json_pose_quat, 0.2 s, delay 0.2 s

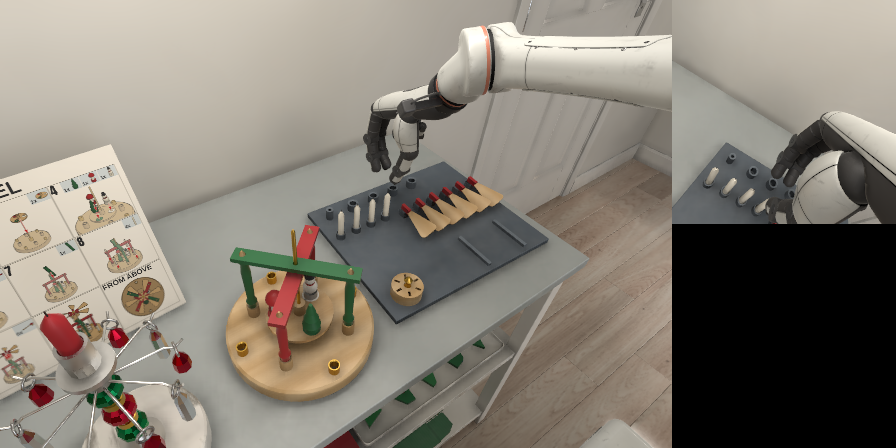R 695 -37 164, 3 5 -100, 100 -6 3, 24, tips 21 43 177, 33 89 178, 9 89 178, -14 57 94, -30 56 85. Base. Camera 188 417 644, 61 -40 -68, -55 -84 1
{"arm": {"position": [0.695, -0.037, 0.164], "rotation": [0.007, -0.726, -0.687, -0.028], "gripper": 0.024, "thumb": [0.021, 0.043, 0.177], "index": [0.033, 0.089, 0.178], "middle": [0.009, 0.089, 0.178], "ring": [-0.014, 0.057, 0.094], "little": [-0.030, 0.056, 0.085]}, "base": [0.000, 0.000, 0.000]}

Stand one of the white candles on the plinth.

{"arm": {"position": [0.705, -0.055, 0.127], "rotation": [-0.014, -0.709, -0.705, -0.017], "thumb": [0.021, 0.043, 0.176], "middle": [0.009, 0.089, 0.177]}}
